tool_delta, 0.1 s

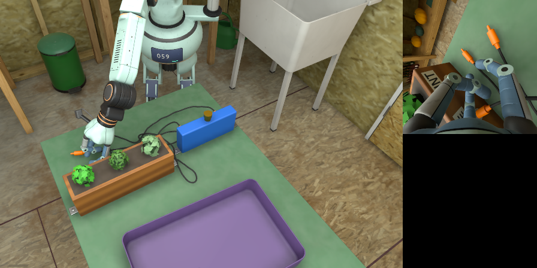R -330 871 615, -48 81 -32, 67 58 45, 31, tips 0 28 102, 19 10 146, -18 10 147. Base. Camera 1723, 3 77 64, 100 -4 0

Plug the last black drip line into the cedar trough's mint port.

R500500502500500500501t500500500i500500500m499501499 B500500500
